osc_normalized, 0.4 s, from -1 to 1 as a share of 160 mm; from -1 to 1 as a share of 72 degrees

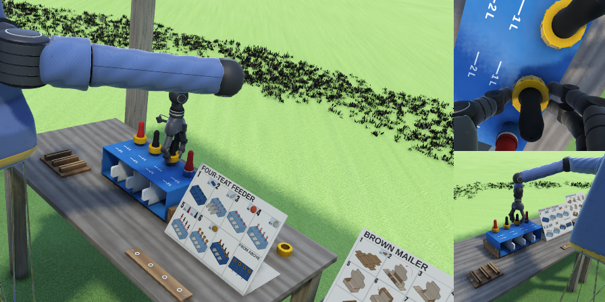R 778 -208 192, 0 0 -100, 99 16 0, 50, tips 0 -37 177, 15 36 178, -15 35 178. Base. Camera -664 -1280 1093, 79 45 -43, 55 -83 14

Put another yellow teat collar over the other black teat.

[0.002, 0.000, -0.003, 0.001, 0.001, -0.003, 0.17, 0.000, -0.048, 0.002, 0.000, 0.046, 0.002, 0.000, 0.053, 0.002, 0.000, 0.000, 0.000]
